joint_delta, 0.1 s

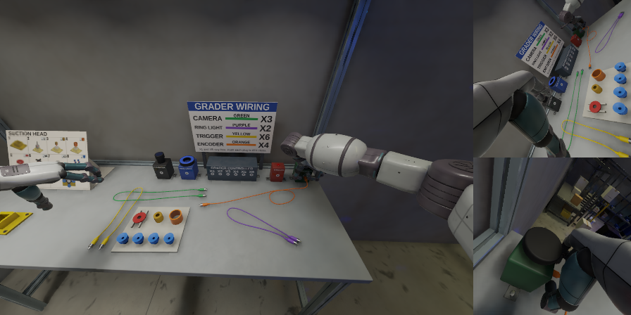R joints 99 38 -94 78 58 -104 135, 806 -335 922, 1 1 -100, -7 -100 -1, 25, tips 24 26 133, 25 89 135, 8 54 92. L joints 10 49 43 121 84 -82 -44, 516 537 1117, 38 6 -92, -66 71 -23, 119, tips 21 14 152, 30 -130 154, 6 -130 154. Torso joints 505. Base. Camera 187 3 1492, 82 3 -57, 4 -100 0

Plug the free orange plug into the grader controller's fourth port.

R502502501503501497500499t500501500i499500500m500500500 Lt500500500i500500500m500500500 B500500500
